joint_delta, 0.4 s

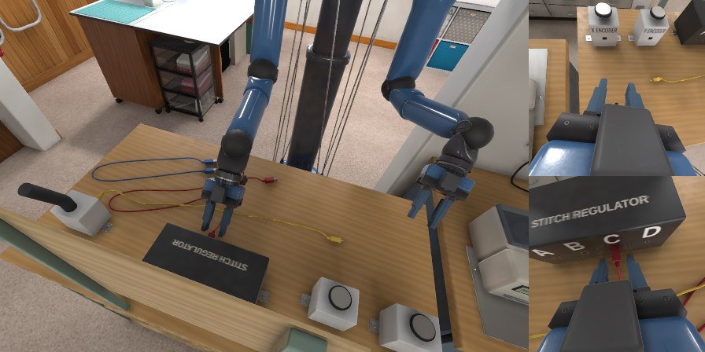R joints 1 10 82 -7 -46 10, 659 -251 49, 72 -11 -69, -15 -99 0, 36. L joints 15 1 108 29 -71 -39, 576 245 138, 68 -29 -67, -39 -92 0, 36. Torso joints 795. Base. Camera 940 -109 632, -64 -6 -77, -17 98 6

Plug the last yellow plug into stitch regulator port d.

R480455652581350365500 L499502496499501500500 B500500500
